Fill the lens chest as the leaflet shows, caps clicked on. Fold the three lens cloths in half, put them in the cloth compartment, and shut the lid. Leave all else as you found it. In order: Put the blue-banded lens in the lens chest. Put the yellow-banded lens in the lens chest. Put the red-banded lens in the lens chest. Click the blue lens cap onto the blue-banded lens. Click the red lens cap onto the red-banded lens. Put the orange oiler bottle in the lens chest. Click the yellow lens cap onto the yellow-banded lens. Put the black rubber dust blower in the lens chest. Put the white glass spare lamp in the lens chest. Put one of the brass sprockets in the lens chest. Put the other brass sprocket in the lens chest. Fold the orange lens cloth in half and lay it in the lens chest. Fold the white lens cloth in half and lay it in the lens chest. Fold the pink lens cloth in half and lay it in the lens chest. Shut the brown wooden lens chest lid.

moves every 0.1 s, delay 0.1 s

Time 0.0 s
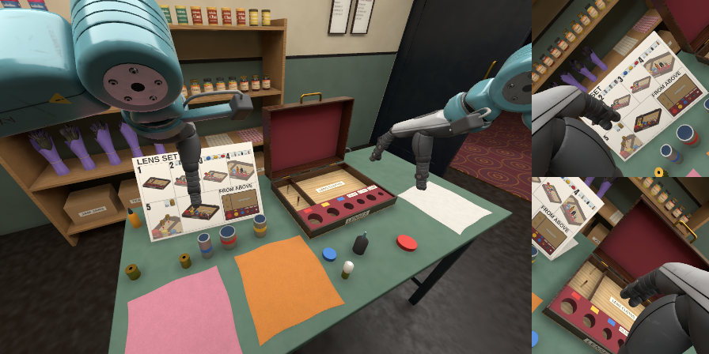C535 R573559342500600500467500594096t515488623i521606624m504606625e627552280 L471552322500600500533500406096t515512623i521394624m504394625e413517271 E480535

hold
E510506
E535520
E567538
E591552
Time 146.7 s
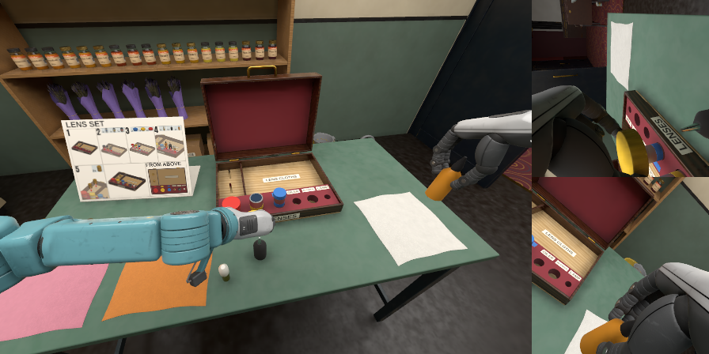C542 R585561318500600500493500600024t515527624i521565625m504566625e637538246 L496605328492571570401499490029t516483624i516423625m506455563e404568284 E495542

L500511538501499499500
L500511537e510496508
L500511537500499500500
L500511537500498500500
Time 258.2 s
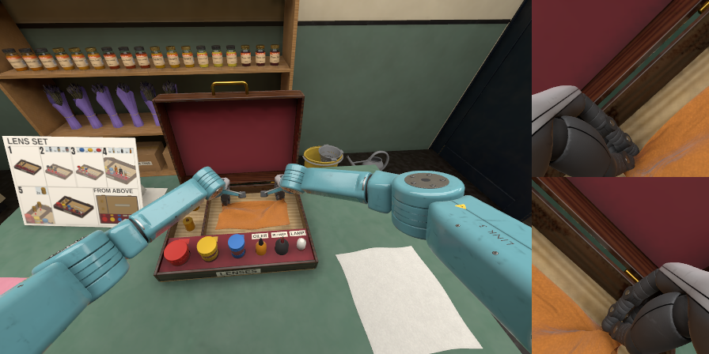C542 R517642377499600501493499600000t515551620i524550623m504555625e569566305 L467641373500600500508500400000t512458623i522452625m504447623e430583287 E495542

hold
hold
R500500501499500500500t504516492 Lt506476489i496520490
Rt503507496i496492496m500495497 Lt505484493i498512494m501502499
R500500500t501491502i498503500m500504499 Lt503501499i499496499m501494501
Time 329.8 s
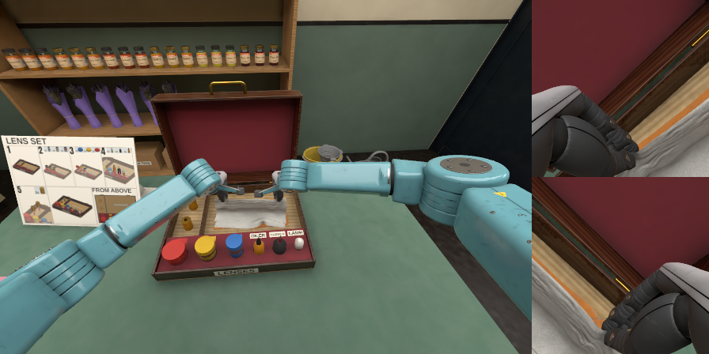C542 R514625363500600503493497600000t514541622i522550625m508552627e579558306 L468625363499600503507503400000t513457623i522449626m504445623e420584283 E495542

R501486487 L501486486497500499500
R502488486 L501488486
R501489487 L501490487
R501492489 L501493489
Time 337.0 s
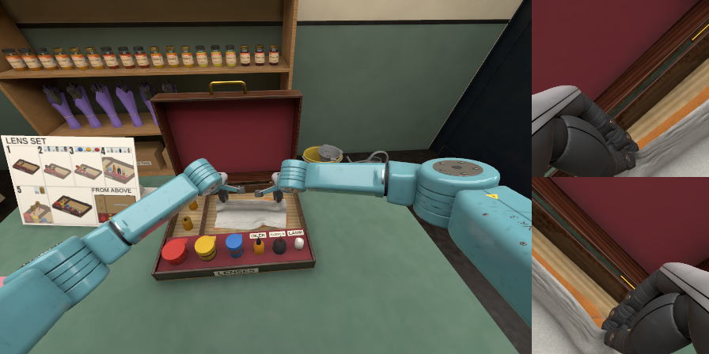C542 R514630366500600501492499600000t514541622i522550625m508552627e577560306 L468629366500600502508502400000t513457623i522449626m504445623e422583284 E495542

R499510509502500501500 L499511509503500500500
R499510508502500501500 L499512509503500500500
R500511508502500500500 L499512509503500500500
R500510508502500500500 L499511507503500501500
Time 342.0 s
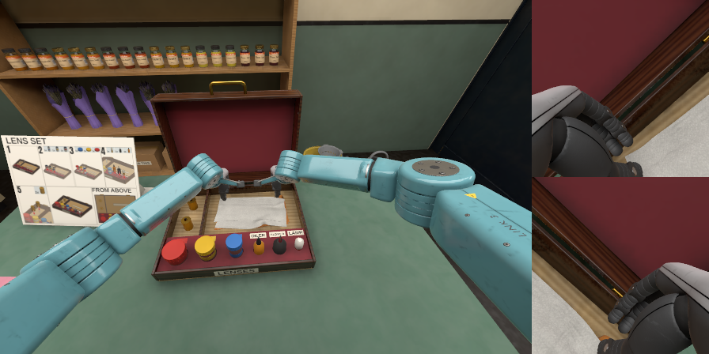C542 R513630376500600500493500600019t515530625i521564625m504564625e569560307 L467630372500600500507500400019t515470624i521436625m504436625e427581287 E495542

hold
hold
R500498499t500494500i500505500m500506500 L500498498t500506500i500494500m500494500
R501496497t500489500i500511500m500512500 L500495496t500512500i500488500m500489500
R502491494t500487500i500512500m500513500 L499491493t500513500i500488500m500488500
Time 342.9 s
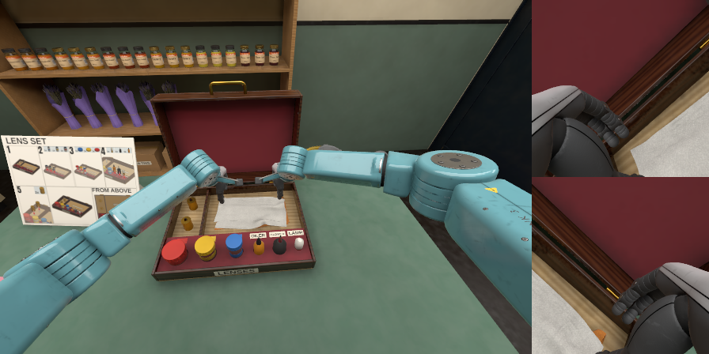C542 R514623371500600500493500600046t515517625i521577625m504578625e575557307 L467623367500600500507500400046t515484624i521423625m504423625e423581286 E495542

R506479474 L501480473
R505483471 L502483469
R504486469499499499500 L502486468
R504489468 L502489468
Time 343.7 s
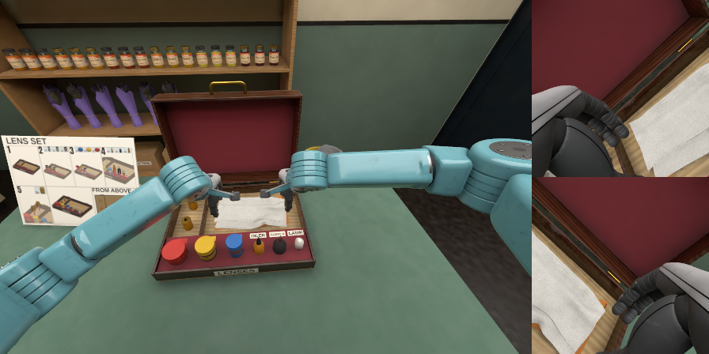C542 R518611347501600500492500600046t515516625i521577625m504578625e590550304 L468611343500600501508501400046t515484624i521423625m504423625e411584279 E495542

R501498492 L501498492
hold
hold
hold
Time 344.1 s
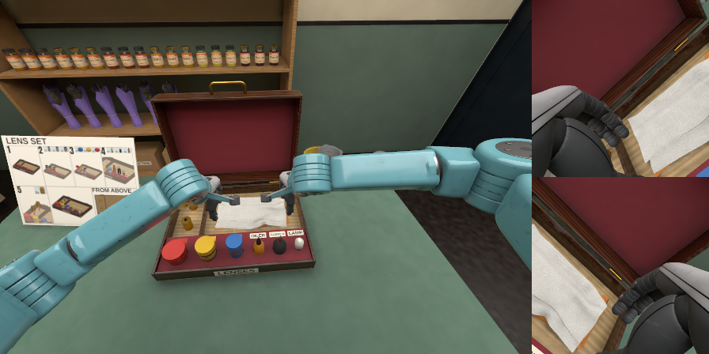C542 R518611345501600500492500600046t515516625i521577625m504578625e591549304 L468611341500600500508500400046t515484624i521423625m504423625e410584279 E495542

R499500500 B499501500
B498505500
B497511500
B496517500
B494523500
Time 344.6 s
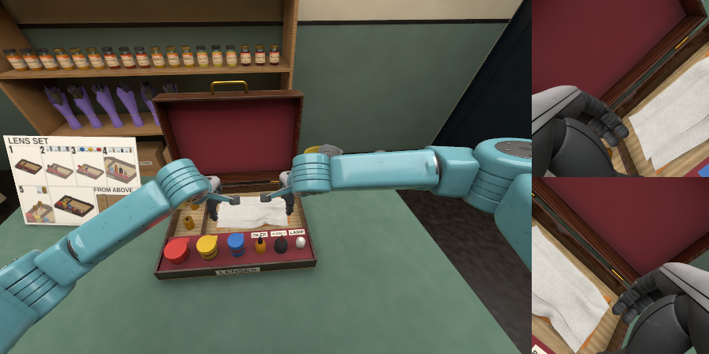C542 R518611345501600500492500600046t515516625i521577625m504578625e590549304 L468611341500600500508500400046t515484624i521423625m504423625e410584279 E495542

B492529500
B490534500
B489539500
B488544500
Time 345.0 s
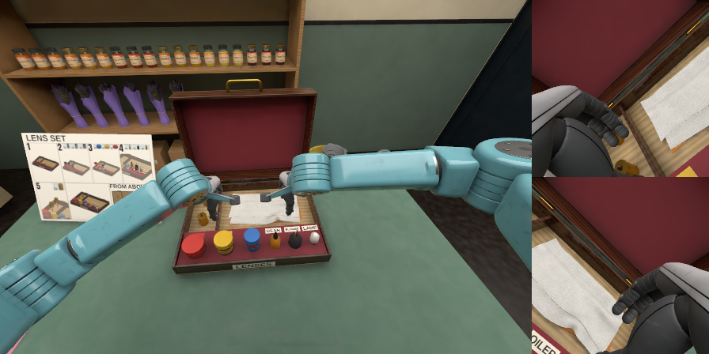C542 R518611345501600500492500600046t515516625i521577625m504578625e590549304 L468611341500600500508500400046t515484624i521423625m504423625e410584279 E495542

B487548500
B485552501
B484556501
B483559500
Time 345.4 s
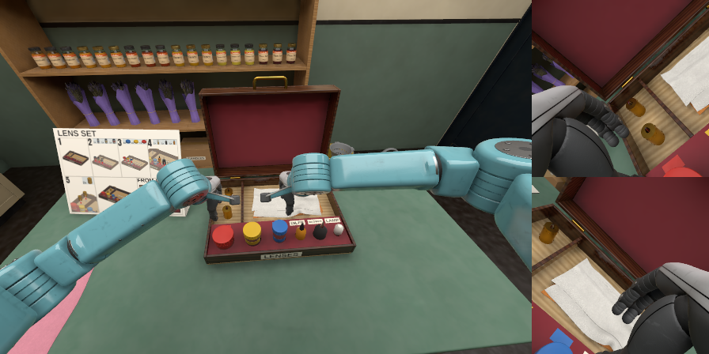C542 R518611345501600500492500600046t515516625i521577625m504578625e587549302 L468611341500600500508500400046t515484624i521423625m504423625e407584278 E495542

B483562500
B482564500
B482566500
B481568500
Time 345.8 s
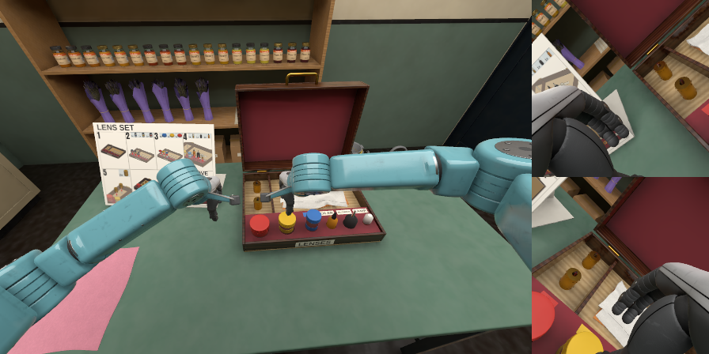C542 R518611345501600500492500600046t515516625i521577625m504578625e590549304 L468611341500600500508500400046t515484624i521423625m504423625e410584279 E495542

B481569500
B481569501
B481569501
B481569500
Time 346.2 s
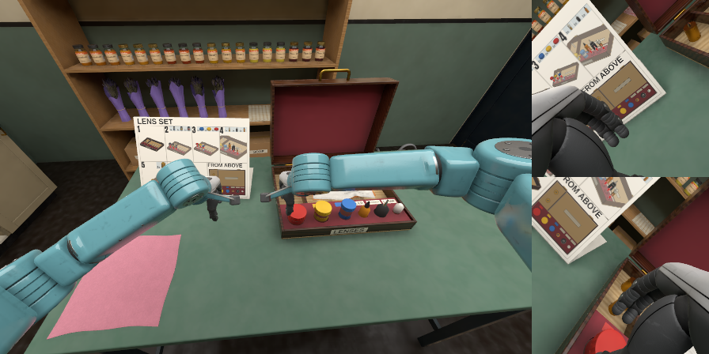C542 R518611345501600500492500600046t515516625i521577625m504578625e590549304 L468611341500600500508500400046t515484624i521423625m504423625e411584279 E495542

B481568500
B481566500
B482564500
B483561500
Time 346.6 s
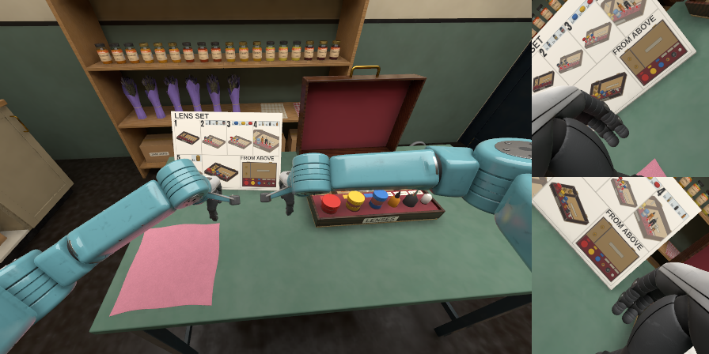C542 R518611345501600500492500600046t515516625i521577625m504578625e591549304 L468611341500600500508500400046t515484624i521423625m504423625e411584279 E495542

B484558500
B484555500
B485551500
B487547501
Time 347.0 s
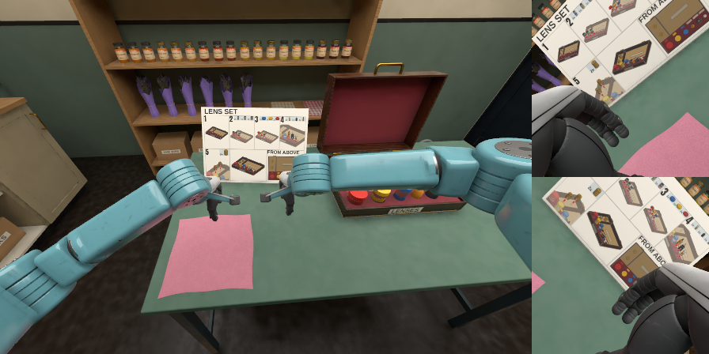C542 R518611345501600500492500600046t515516625i521577625m504578625e588549303 L468611341500600500508500400046t515484624i521423625m504423625e408584278 E495542

B489543501
B490538500
B491533500
B492527500
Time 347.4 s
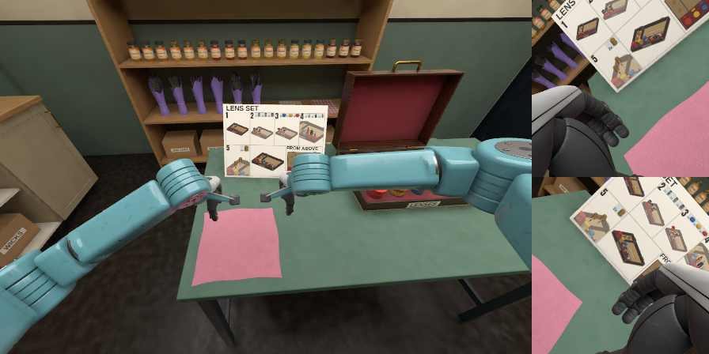C542 R518611345501600500492500600046t515516625i521577625m504578625e591549304 L468611341500600500508500400046t515484624i521423625m504423625e411584279 E495542

B493522500
B495516500
B497511500
hold
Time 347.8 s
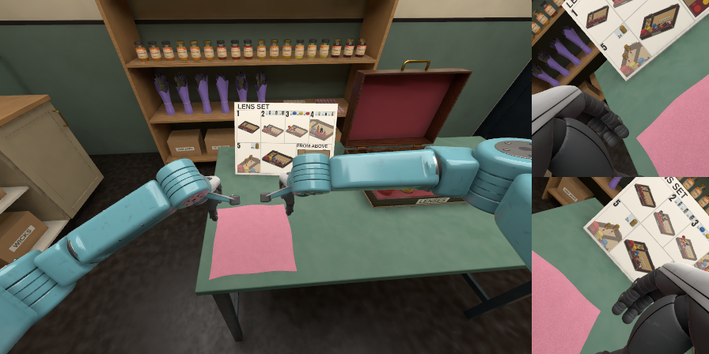C542 R518611345501600500492500600046t515516625i521577625m504578625e591549304 L468611341500600500508500400046t515484624i521423625m504423625e411584279 E495542

hold
L501500500
hold
hold
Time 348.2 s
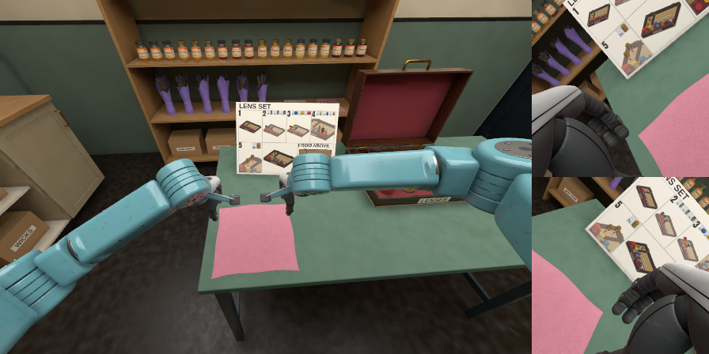C542 R518611345501600500492500600046t515516625i521577625m504578625e590549304 L468611341500600500508500400046t515484624i521423625m504423625e410584279 E495542

R500502500 L500502500
R500505500 L500505500
R500510500 L501510500
R500515500 L500515500
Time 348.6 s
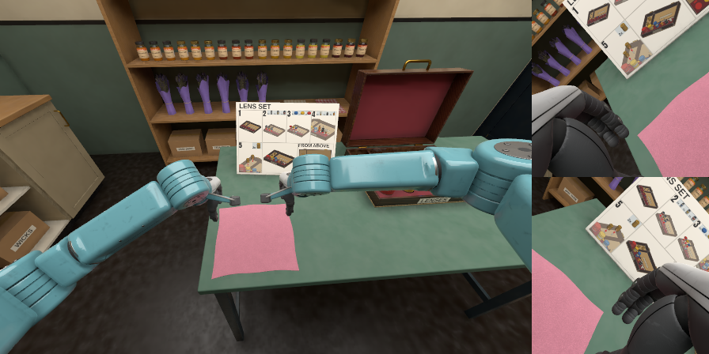C542 R518612345501600500492500600046t515516625i521577625m504578625e590550304 L468612341500600500508500400046t515484624i521423625m504423625e410585278 E495542

R500520500 L500520500
R500524500 L501524500
R500528500 L501528501
R499531500 L501531501
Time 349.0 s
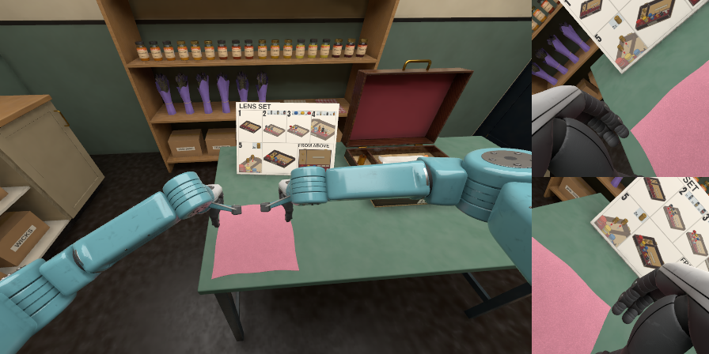C542 R518620345501600500492500600046t515516625i521577625m504578625e589554303 L469620341500600500508500400046t515484624i521423625m504423625e411587276 E495542

R499532500 L501532500
R499531500 L501531500
R500529500 L501529500
R500527500500500501500 L501527500e502505496
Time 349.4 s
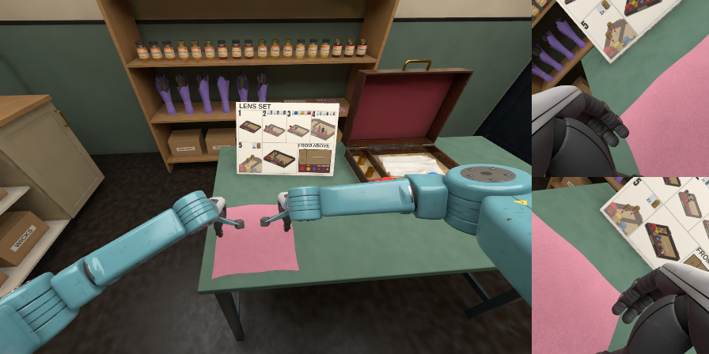C542 R518634345501600500492501600046t515516625i521577625m504578625e586563302 L469634341500600500508500400046t515484624i521423625m504423625e413593272 E495542

R500522500 L500522500
R500518500 L500517501
R500512500 L500512500
R500507500 L500507500
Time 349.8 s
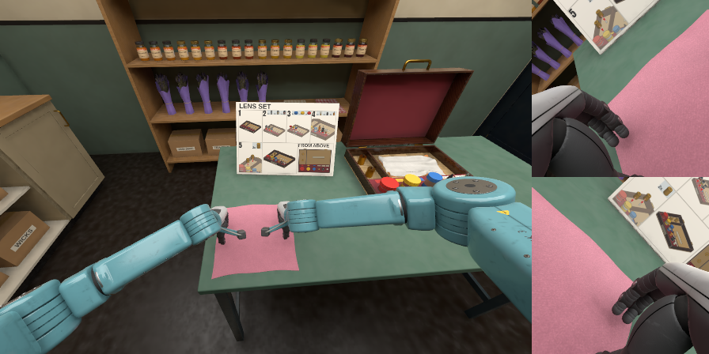C542 R518643345500600499492501600046t515516625i521577625m504578625e585567301 L469643341500600500508500400046t515484624i521423625m504423625e413594271 E495542

hold
R500501500
hold
hold
hold
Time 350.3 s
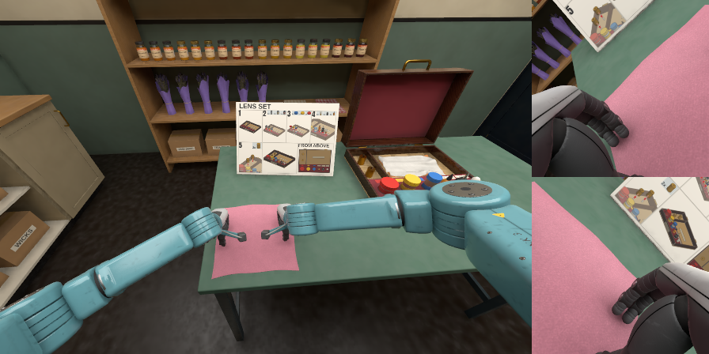C542 R518644345500600499492501600046t515516625i521577625m504578625e585567301 L469644341500600500508500400046t515484624i521423625m504423625e413594270 E495542

L500501500
R500501500 L500502500
R500502500 L500503500
R500503500 L500503500
R500503500 L500503500
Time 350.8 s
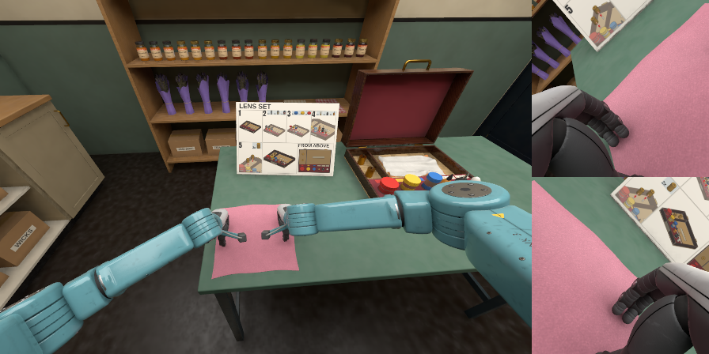C542 R518645345500600499492501600046t515516625i521577625m504578625e585568301 L469645341500600500508500400046t515484624i521423625m504423625e414595270 E495542

R500503500 L500503500
R500503500 L500504500499500500500t501500500i500499500
R500504500
Lt501499500m500499501
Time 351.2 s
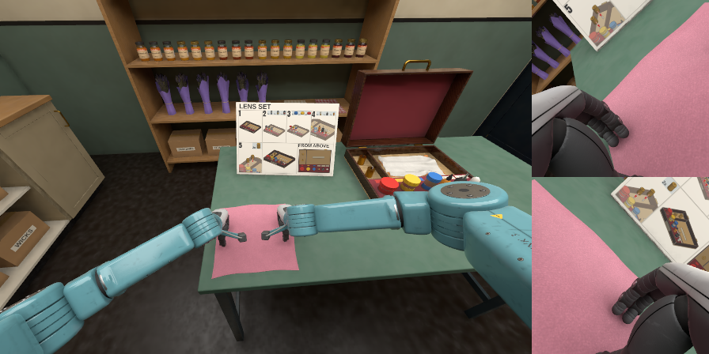C542 R518645345500600500492500600046t515516625i521577625m504578625e584568301 L469645342500600500508500400046t515484624i521423625m504423625e414595271 E495542

Rm501500500
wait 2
R500503500
R500503500499500500500t501503499i500498500m500498500 Lt501496500i500502500m500502500
Rt500505500i500496500m500496500 Lt501495500i500504500m500504500
Li500504500
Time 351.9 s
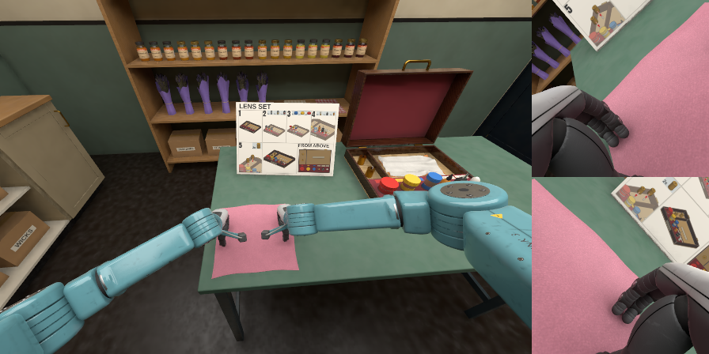C542 R518645346500600499492501600043t515518624i521576625m504576625e584568301 L469645342500600500508500400044t515483624i521424625m504424625e414595271 E495542

Rt500504500i500495500m500496500 Lt500495500i500504500m500504500
Rt500504500m500496500 Lt500495500i500505500m500505500
Rt500505500i500496500m500496500 Lt500495500
Ri500495500m500495500 Lt500495500i500505500m500505500
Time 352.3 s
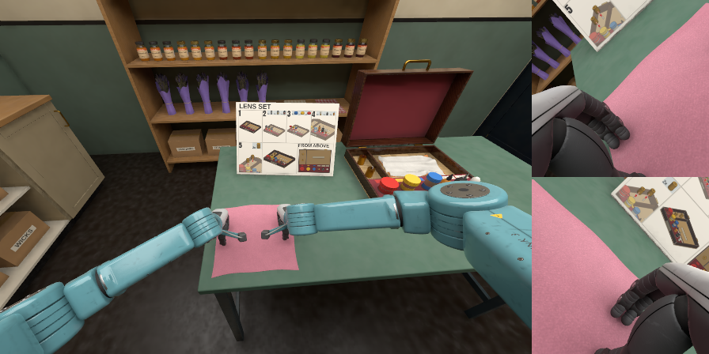C542 R518645346500600499492501600038t515520624i521572625m504574625e584568301 L469645342500600500508500400040t515481625i521427625m504427625e414595271 E495542

Rt500505500i500495500 Lt500494500i500505500m500505500
Rt500506500i500495500m500495500 Li500506500m500505500
Rt500506500i500494500m500495500 Lt500494500i500501500m500505500
Rt500507500i500494500m500495500 Lt500494500m500505500
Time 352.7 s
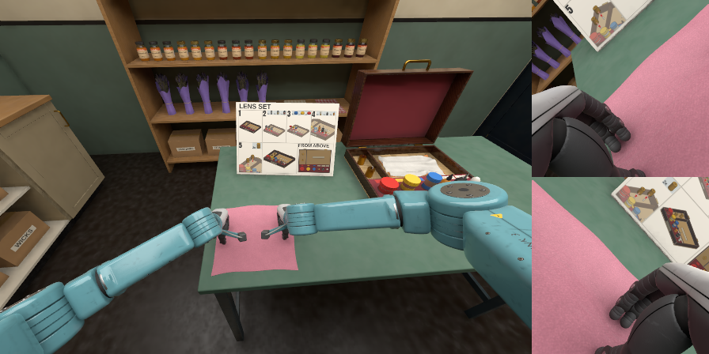C542 R517645345500600499492501600032t515522625i521569626m504570625e584568301 L469645342500600500508500400033t515477625i521428626m504432625e414595271 E495542

Rt500502499i500493499m500495500 Lt500494499m500505500
Ri500492499m500495500 Lt500493499m500505500
Ri500497499m500495500 Lt500493499m500506499
Rm500495500 Lm500501500
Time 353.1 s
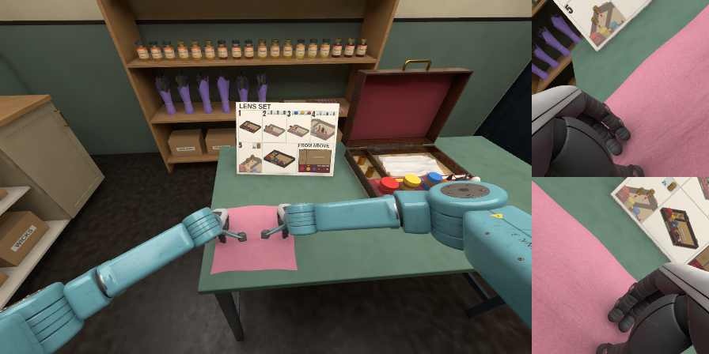C542 R517645346500600500492500600025t515525624i522566626m504564625e584568301 L469645342500600500508500400025t515471624i521428626m504436626e414595270 E495542

Rm500495500 Lt500496500
Rm500494499 L500504498t500496500
Rt501510498i499493498m500496498 Lt500495500
Rt502522494i499486496m500493497 Lt500494500
R500503498t503529490i499482494m500491496 Lt500494500
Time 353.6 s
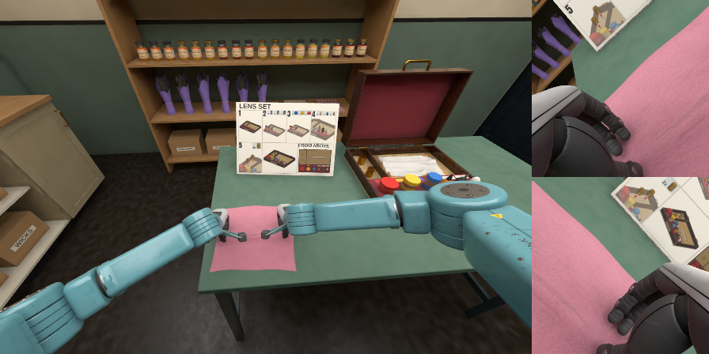C542 R518645346500600499492501600020t515527624i521563625m504560625e584568301 L469645342500600500508500400024t515469625i521427626m504436626e414595271 E495542

Rm500491496 Lt501492498i500506499m500503499
Rt502517493i499489495m500492497 Lt502481493i499515497m500508497
Ri499488495 Lt504471488i499521494m501512496
Rt502518493i500487495m501493498 Lt503473487i499520493m501510496
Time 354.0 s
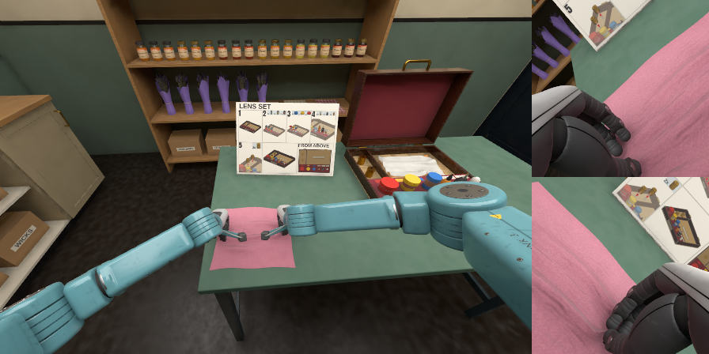C542 R517646345500600499492501600000t516540621i520555623m504555623e584568301 L469645342500600500508500400014t515463624i521430625m504438625e414595271 E495542

Rt502519492i500486494m501492497 Lt502485492i500513495
Ri500485494 Lt501489494i500510497m500506498
Rt502520492i499484494m500491497
Lt501489495
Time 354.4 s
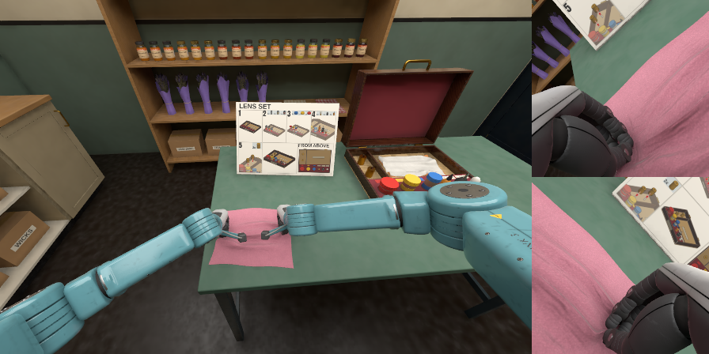C542 R518646345500600499492501600000t517540622i522555624m504554624e584568301 L469646341500600500508500400000t517448618i522441623m505443623e414595270 E495542

Rt501521490i497484493m501491496 Lt501488494i499511496m500507498
Rt501523490i496483493m501490496 Lt501487494
Ri497482492 Li499512496
Lm500507497
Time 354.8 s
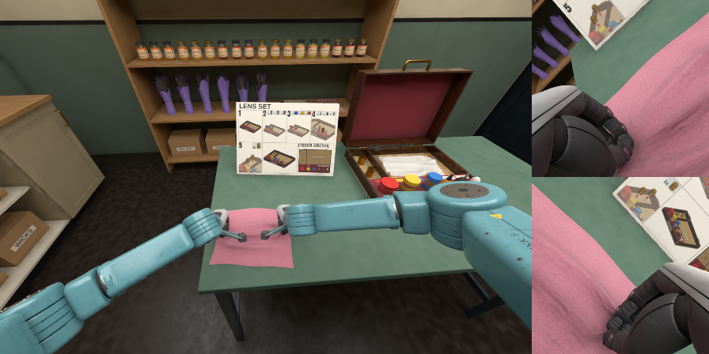C542 R517646345500600499492501600000t516540622i517554624m504551624e584568301 L469645342500600500508500400000t517448619i522441623m504444624e414595270 E495542

Rt503524489i502482492m500491496 Lt501486493m501508497
Rt500525489 Li499513495
hold
Rt501526488i499482492m502491496
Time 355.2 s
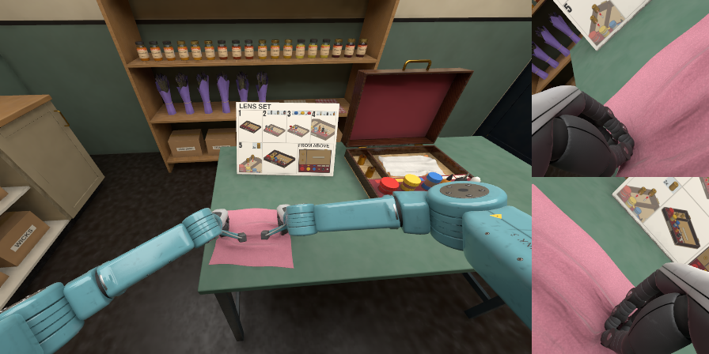C542 R517645345500600499492501600000t517539623i520553625m503550624e584568301 L469645342500600500508500400000t517448619i522441624m504445624e414595270 E495542

Ri499481492 Lm500508497
R502501500 L500501499
R501499499i500481491 L501499499t501485492
R500495499t501528487m500490495 L501495499
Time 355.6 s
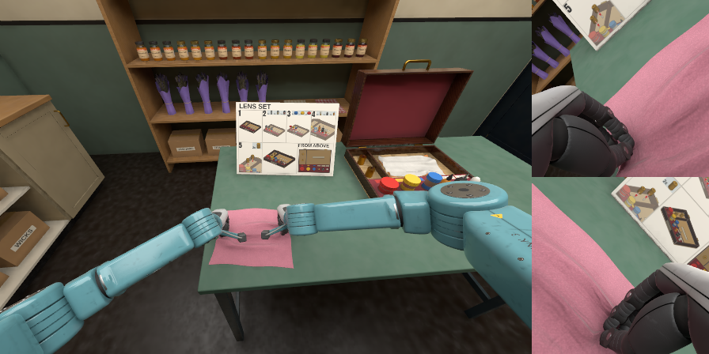C542 R518645345500600499492501600000t518538624i522552625m505550625e584568301 L469645341500600500508500400000t517447619i522441624m504447624e414595270 E495542

R500490499 L501490500i498514494
R499485500 L500485500i498515494
R499481500501500500500i498481491 L500481500
R499478500t501529487 L500478500
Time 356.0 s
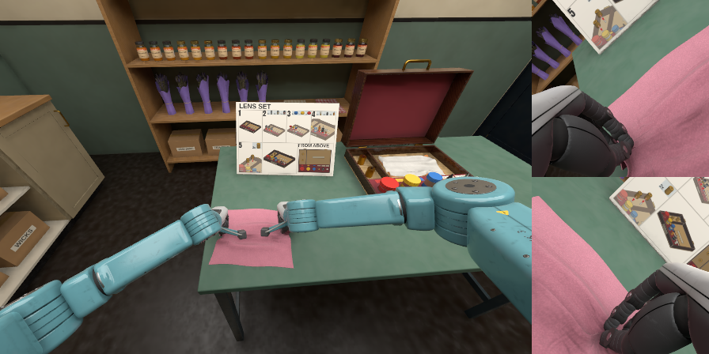C542 R517639345500600499492501600000t518538624i521552625m502548624e586565302 L469640341500600499508499400000t517446619i521440624m504449623e413594271 E495542

R499476499 L501475500
R500474500i498480491 L501474499
R500474500m503491495 L500474500
R500474500t501529486i498479490 L500475500
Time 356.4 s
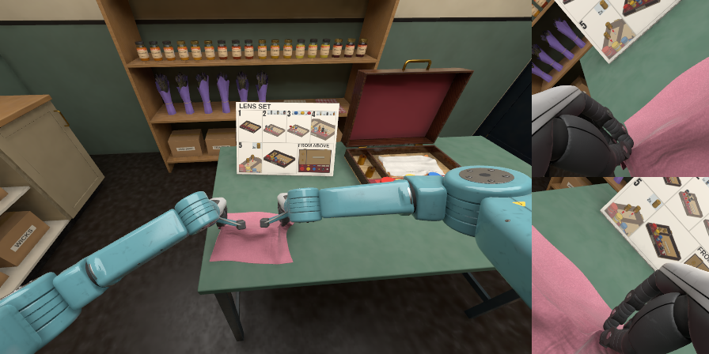C542 R517629345500600500492500600000t518542623i520550625m503546624e588559303 L470629341500600500508500400000t517446619i521440624m504449623e412591274 E495542

R500475499 L500475500e496490508
R500475499t501525488m500492496 L500474500
R500475500 L500475500
R499474500 L500475500
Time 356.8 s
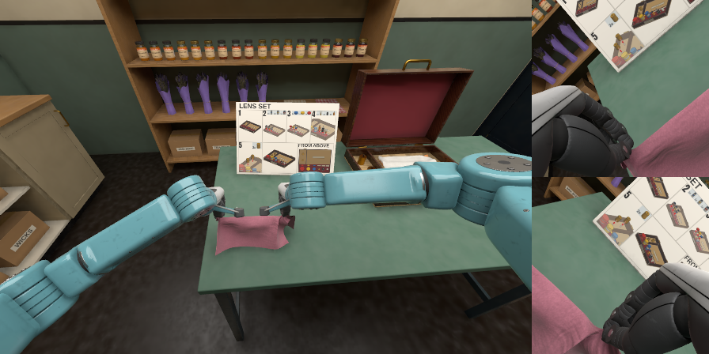C542 R517619344500600500492500600000t518543623i521551625m506546624e589555303 L470619341500600500508500400000t517446619i521440624m504449623e411588276 E495542

R499474500 L501474500500501500500
R500474500 L501474500
R500475500 L500475500
R500475500 L500475500
